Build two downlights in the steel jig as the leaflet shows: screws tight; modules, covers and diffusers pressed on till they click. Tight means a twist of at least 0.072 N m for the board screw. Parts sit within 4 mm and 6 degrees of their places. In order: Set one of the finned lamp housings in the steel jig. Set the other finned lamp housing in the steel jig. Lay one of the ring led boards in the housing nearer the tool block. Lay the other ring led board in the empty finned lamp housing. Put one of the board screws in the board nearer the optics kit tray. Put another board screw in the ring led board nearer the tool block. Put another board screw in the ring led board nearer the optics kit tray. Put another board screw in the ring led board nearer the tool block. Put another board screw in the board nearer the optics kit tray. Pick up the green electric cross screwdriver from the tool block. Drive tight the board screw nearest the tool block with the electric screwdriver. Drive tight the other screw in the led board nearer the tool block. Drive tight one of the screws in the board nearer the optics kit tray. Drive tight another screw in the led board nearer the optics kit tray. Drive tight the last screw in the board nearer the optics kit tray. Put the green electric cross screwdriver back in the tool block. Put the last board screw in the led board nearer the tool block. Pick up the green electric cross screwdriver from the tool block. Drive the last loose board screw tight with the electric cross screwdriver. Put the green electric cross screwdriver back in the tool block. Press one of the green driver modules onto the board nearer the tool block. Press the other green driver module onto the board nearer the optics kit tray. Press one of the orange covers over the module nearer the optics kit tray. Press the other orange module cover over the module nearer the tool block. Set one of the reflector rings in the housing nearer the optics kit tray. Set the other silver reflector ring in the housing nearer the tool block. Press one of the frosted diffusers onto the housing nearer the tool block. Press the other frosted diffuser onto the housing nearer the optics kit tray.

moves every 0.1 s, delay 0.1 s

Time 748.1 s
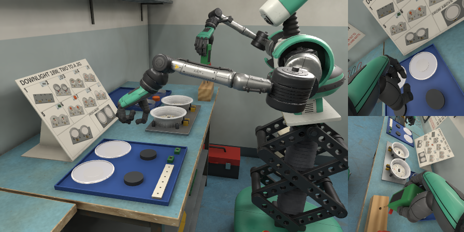C521 R543549608502600499440501420036t515521624i521571625m504572625r488568622l472568609e628535648 L467580439500600500600500494005t517467606i518439608m507456574r490460566l479461560e569542404

R505502500501501499500
R505503500
R503503500
R503504499t503546480
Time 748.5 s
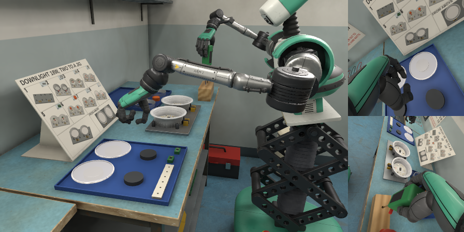C521 R545550608503600500439502421036t515521624i521571625m504572625r488568622l472568609e630536648 L467580439500600500600500494005t517467606i518439608m507456574r490460566l479461560e569542404

R502505499
R501505500
R500504500
R500504500
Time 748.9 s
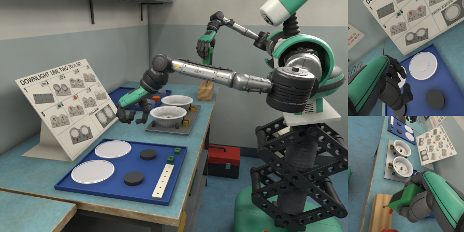C521 R546553608503600500439502421036t515521624i521571625m504572625r488568622l472568609e631536648 L467580439500600500600500494005t517467606i518439608m507456574r490460566l479461560e569542404

hold
hold
hold
R500508500500501500500
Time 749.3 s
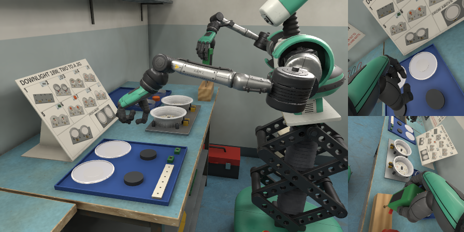C521 R546554608503600500439502421036t515521624i521571625m504572625r488568622l472568609e632536648 L467580439500600500600500494005t517467606i518439608m507456574r490460566l479461560e569542404

R500517500
R501522500
R501520500
R501518500
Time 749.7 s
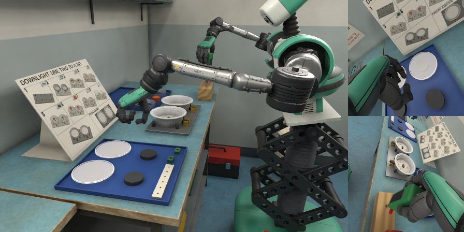C521 R546562608503600500439502421036t515521624i521571625m504572625r488568622l472568609e634537648 L467580439500600500600500494005t517467606i518439608m507456574r490460566l479461560e569542404

R500513500
R500507500
hold
hold
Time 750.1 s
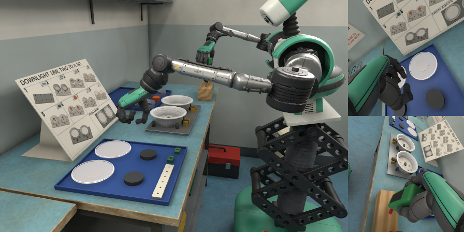C521 R546567608503600500439502421036t515521624i521571625m504572625r488568622l472568609e636538648 L467580439500600500600500494005t517467606i518439608m507456574r490460566l479461560e569542404

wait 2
R500501500t504546480i499474491m500486495r501490496
R500502500
R501503500
R501503500
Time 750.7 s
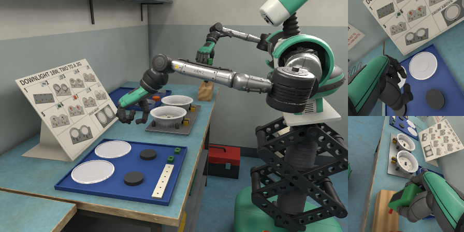C521 R546568608503600500439501421035t516521624i520571625m504571625r487567621l472568609e636538648 L467580439500600500600500494005t517467606i518439608m507456574r490460566l479461560e569542404

R500503500
R500499500
hold
R500499500
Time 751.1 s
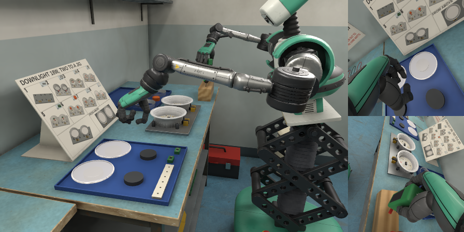C521 R546568608503600500439502421035t516521624i519571625m504571625r487567621l472568609e636538648 L467580439500600500600500494005t517467606i518439608m507456574r490460566l479461560e569542404

hold
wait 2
Rt500536487i501480494m501490497r501494498
Rt500513498i500493499m500496500r500498499
Rt500499500i500501500m500501500r500501500l500501500
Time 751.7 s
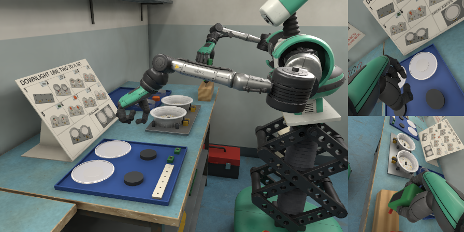C521 R546568608503600500439502421036t516521624i520571625m504571625r487567621l472568609e636538648 L467580439500600500600500494005t517467606i518439608m507456574r490460566l479461560e569542404

Rt500499500r500501500l500502500
R500500500t500499500i499502500m500502500r500502500l500503500
Rt500499500i499502500m500502500r500502500l500503500
Rt500495499i500506500m500506500r500508500l500507500
Rt500490499i501511500m500511500r500513500l500513500
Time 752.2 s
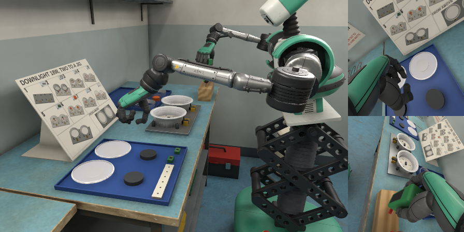C521 R546568608503600500439501421041t516518625i519573625m504573625r487569621l472570609e636538648 L467580439500600500600500494005t517467606i518439608m507456574r490460566l479461560e569542404

Rt499488500i501514500m500514500r501515500l501515500
Rt499493500i501509500m500509500r500511500
Ri501503500m500503500
Ri501499500l500502500
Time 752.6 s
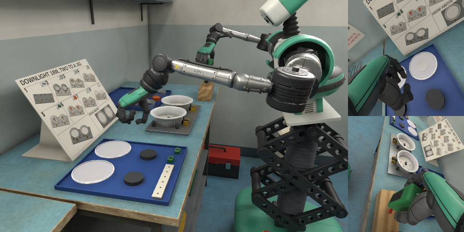C521 R546568608503600500439502421066t515506624i520587625m504587625r488584621l473586609e636538648 L467580439500600500600500494005t517467606i518439608m507456574r490460566l479461560e569542404

Rr500501500l500502500
hold
Rt500501500
R500499500
hold
R500498500
hold
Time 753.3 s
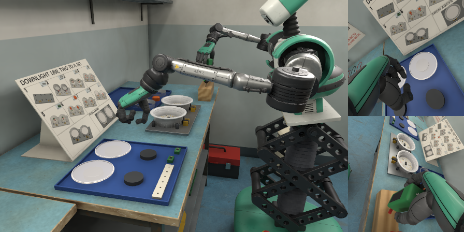C521 R546568608503600500439502421064t515507624i521586625m504587625r487587621l473589609e636538648 L467580439500600500600500494005t517467606i518439608m507456574r490460566l479461560e569542404

R501498500
R501498500
R500498500
hold
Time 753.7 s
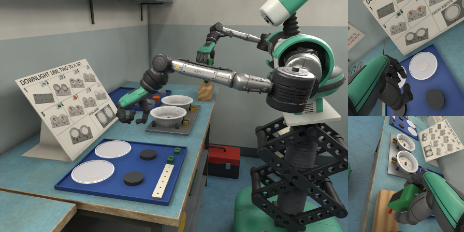C521 R546567608503600500439502421064t515507624i521586625m504587625r487587621l473589609e636538648 L467580439500600500600500494005t517467606i518439608m507456574r490460566l479461560e569542404

hold
hold
R501487500 L510505502500501500500t500506500i499494500
R500474500 L522511504500502500500t500507501i499493500
R498464501500503500500 L533517506500503500500
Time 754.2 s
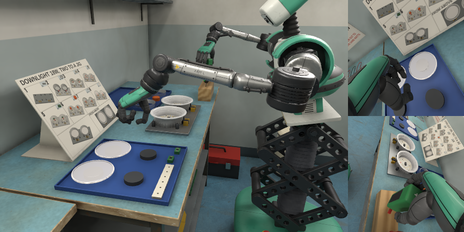C521 R546566608503600500439502421064t515507624i521586625m504587625r487587621l473589609e635538648 L468581440500600500600500493006t517468606i518438608m507456574r490460566l479461560e570542403

R494462505500506500500 L540520508500504500500t500503500
R488476510500512500500 L544523509500504499500
R483494513500516500500 L545523509501504499500
R481506515500518500500 L544523509501504499500
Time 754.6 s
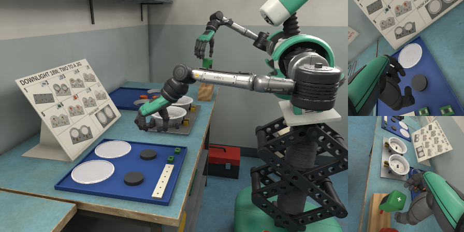C521 R543552610502600500432501427064t515507624i521586625m504587625r487587621l473589609e630536648 L484589443499600499599501489015t517474607i517432608m507456574r490460566l479461560e582538398

R480508516501519501500 L541522508501504499500
R481510515501519501500 L532520506500503500500
R482511513501519501500 L522517504500502500500
R483513513501519501500 L511511502
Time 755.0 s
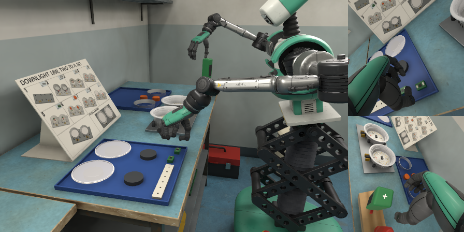C521 R535555616502600500416501445064t515507624i521586625m504587625r487587621l473589609e629537648 L499597446500600500599500484015t517474606i517432608m507456574r490460566l479461560e594533396

R484514512500518501500 L503504501
R485516512500518501500
R486517511501519500500
R486518511501519501500
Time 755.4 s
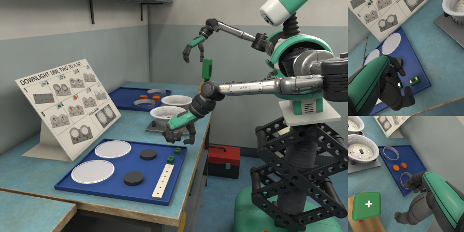C521 R528561621501600499404501473064t515507624i521586625m504587625r487587621l473589609e628538648 L503601447500600500598500483015t517474606i517432608m507456574r490460566l479461560e595533395

R486519510501519501500
R487520510501518501500
R487519510501518501500e492500499
R487520510500519500500
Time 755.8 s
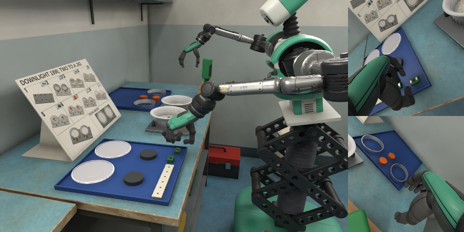C521 R522568625501600500400501497064t515507624i521586625m504587625r487587621l473589609e625540648 L503601447500600500598500483015t517474606i517432608m507456574r490460566l479461560e595533395

R487519510500519501500
R488521509501518500500
R489518509501517501500
R491515507501514501500
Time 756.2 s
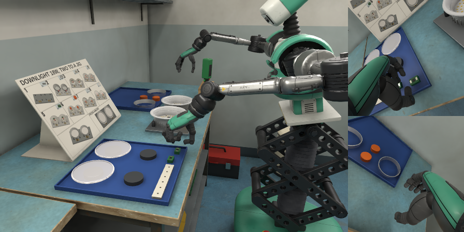C521 R516577630500600500404500526064t515507624i521586625m504587625r487587621l473589609e621541648 L503601447500600500598500483015t517474606i517432608m507456574r490460566l479461560e595533395

R493511505500510500500
R496506502500505500500
R499502501
hold
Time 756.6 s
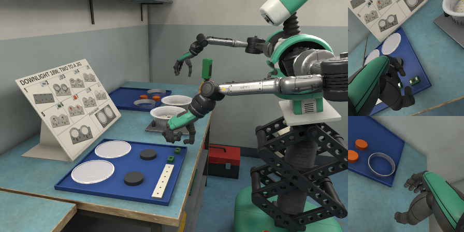C521 R513583632500600500409500541064t515507624i521586625m504587625r487587621l473589609e618542647 L503601447500600500598500483015t517474606i517432608m507456574r490460566l479461560e595533395

hold
L497507503500502500500
L495515505500504500500
L495518505500504499500
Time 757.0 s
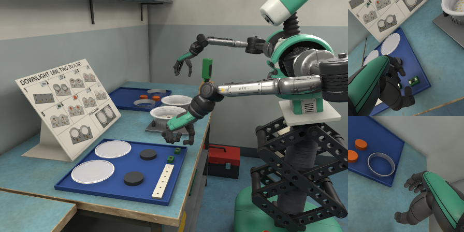C521 R513582632499600500409499541064t515507624i521586625m504587625r487587621l473589609e618542647 L502602447500600500598500482015t517474606i517432608m507456574r490460566l479461560e595533395

L497516503500503500500
L499513502
L500509500
L500505500
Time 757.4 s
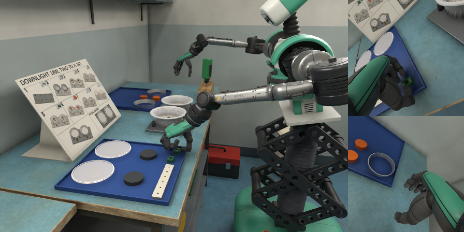C521 R513583632500600500409500541064t515507624i521586625m504587625r487587621l473589609e618542647 L501609449500600500597500477015t517474606i517432608m507456574r490460566l479461560e591535396

hold
Lt500500501
hold
Lt500498501i500503500
L500502499t500496501i500505500
L500501499
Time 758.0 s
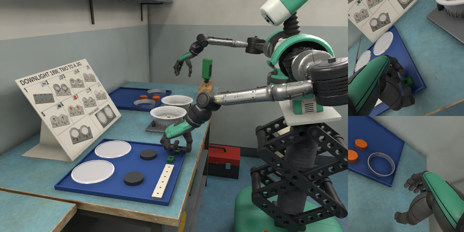C521 R513583632499600500409499541064t515507624i521586625m504587625r487587621l473589609e618542647 L501610449500600500597500477015t517474606i517432608m507456574r490460566l479461560e591535396

Lt501496500i501505500
Lt500498500i500505500
Lt500498500i500505500
Li500501500
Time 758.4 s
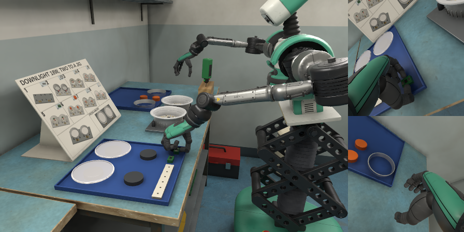C521 R513583632499600500409500541064t515507624i521586625m504587625r487587621l473589609e618542647 L501610449500600500597500477007t517470606i518438608m507456574r490460566l479461560e591535396

Lt500500499i500502498r500500499
Lt501498498i501504497m500500497r500500497l500500498
Lt501496498i501506497
L500501500i501505498m500500497r500500497l501500497
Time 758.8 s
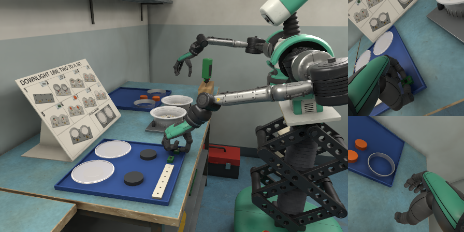C521 R513582632499600500409500541064t515507624i521586625m504587625r487587621l473589609e618542647 L501610449500600500597500477007t517469606i518439608m507456574r490460566l479461559e591535396

Lt500495499i501507498m500500497r500500497
Li501507497m500500497r500500497l501500498
Lt500496498m500500497r500500497l500500498
Lm500500497r500500497l500500498
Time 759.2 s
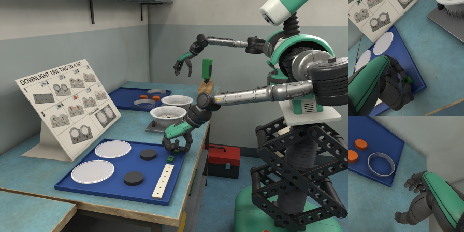C521 R513582632499600500409499541064t515507624i521586625m504587625r487587621l473589609e618542647 L501610449500600500597500477005t518468606i518439608m507456570r490460562l479461556e591535396

hold
Lm500500497r500499497l500499498
hold
Lm500500497l500499498
L500500500
L500499500m500499498r499499499
L500498500l500499499
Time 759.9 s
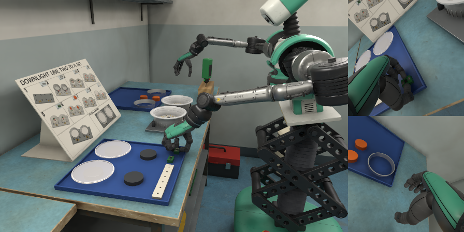C521 R513582632499600500409499541064t515507624i521586625m504587625r487587621l473589609e618542647 L501610449500600500597500477005t518468606i518439608m507456564r491460557l479459552e591535396

L500496500
L500495500
L500494500r500498499
L500494500
